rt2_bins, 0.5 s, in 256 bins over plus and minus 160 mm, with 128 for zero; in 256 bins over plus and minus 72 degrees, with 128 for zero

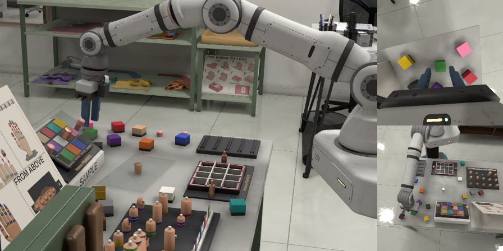R 726 -357 47, 9 -4 -100, -48 -88 0, 46. Camera 744 1344 606, -16 -93 -32, -99 16 3

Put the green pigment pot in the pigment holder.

0 129 128 120 128 128 128 148
